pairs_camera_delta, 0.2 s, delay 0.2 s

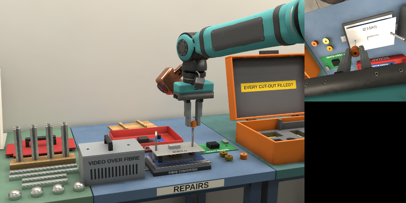R 122 61 1147, 0 97 22, -95 7 -29, 21. Camera 454, 0 -97 -23

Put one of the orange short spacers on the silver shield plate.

position x=+0 y=+10 z=+2 rotation rx=+0.1 ry=+0.0 rz=+0.0 grip=-21
